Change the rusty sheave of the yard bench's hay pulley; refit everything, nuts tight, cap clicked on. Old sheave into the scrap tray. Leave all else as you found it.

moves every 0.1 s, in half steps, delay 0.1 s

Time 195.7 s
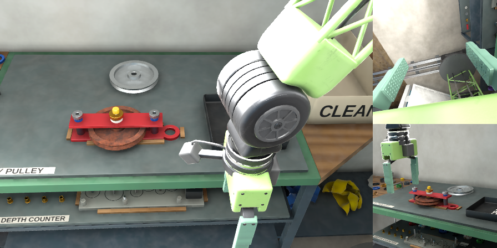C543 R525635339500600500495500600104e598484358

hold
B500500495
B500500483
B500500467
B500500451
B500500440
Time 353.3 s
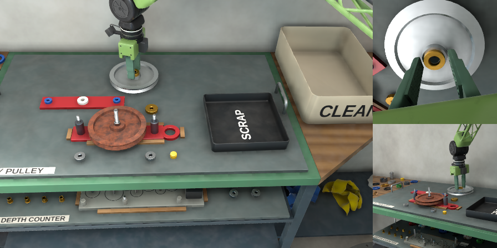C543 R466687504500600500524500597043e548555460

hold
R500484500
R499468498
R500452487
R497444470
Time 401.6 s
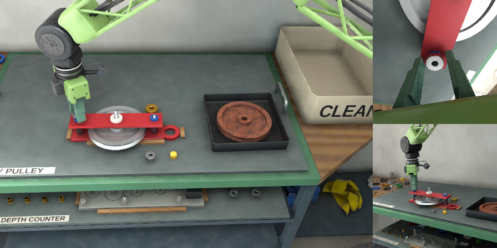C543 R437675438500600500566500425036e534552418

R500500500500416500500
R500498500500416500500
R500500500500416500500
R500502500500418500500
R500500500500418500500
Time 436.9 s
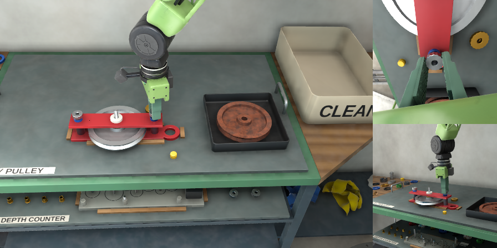C543 R487675441500600500485500599025e556521422

R500500500500580500500
R499500498500582500500
R499500498500582500500
R500500500500582500500
R500500500500582500500
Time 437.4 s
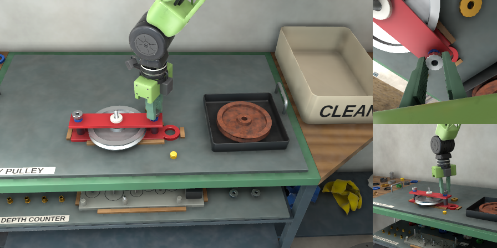C543 R487675441500600500557500582025e556521422

R500500500500582500500
R500500500500582500500
R500500500500582500500
R500500500500582500500
R500500500500582500500
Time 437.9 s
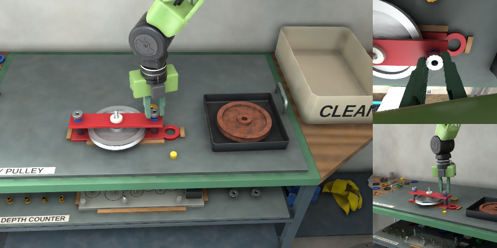C543 R486675441500600500598500519025e556521422

R500500500500582500500
R500500500500582500500
R498500501500582500500
R498500501500580500500
R498500501500580500500
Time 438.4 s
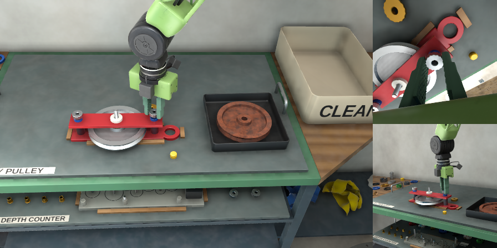C543 R486675441500600500584500446025e556522422

R498500501500582500500
R500500500500582500500
R500500500500582500500
R501500502500582500500
R501500502500576500500
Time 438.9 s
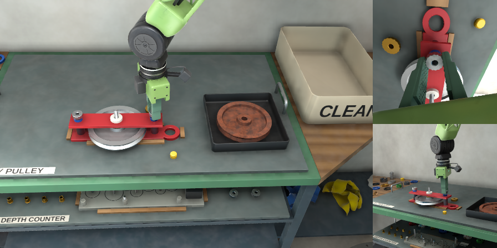C543 R486675441500600500523500403025e556522422

R500500500500548500500
R500500500
hold
R500500500500500500500
R500502500500500500511
hold
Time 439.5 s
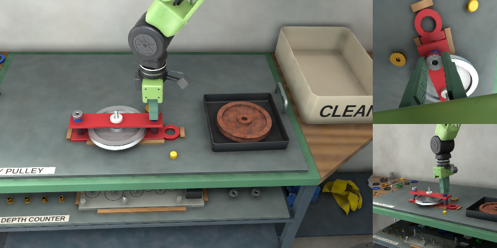C543 R486675441500600500502500400025e556522422

hold
R500500500
R500498500500496500500
R500498500500468500500
R502498499500436500500
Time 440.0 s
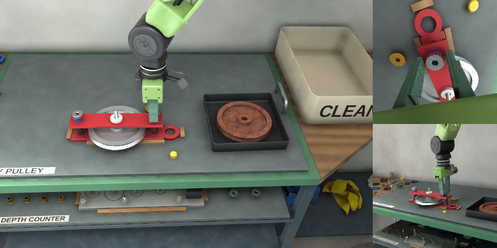C543 R486675441500600500506500400036e556522422

R503498501500422500500
R500500500500418500500
R500500500500416500500
R500500500500416500500
R500500500500418500500
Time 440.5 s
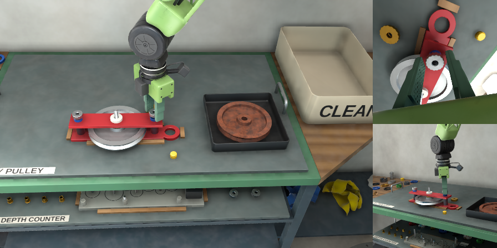C543 R486675441500600500572500431036e556521422

R500500500500418500500
R500500500500416500500
R500500500500416500500
R500500500500418500500
R500500500500418500500
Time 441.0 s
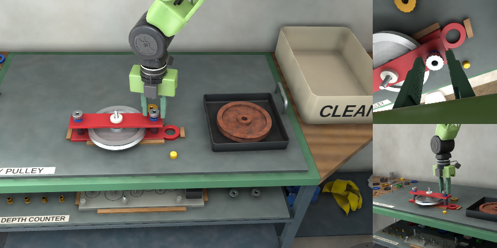C543 R486675441500600500600500501036e556521422

R500500500500420500500
R500500500500420500500
R500500500500418500500
R500500500500416500500
R500500500500416500500
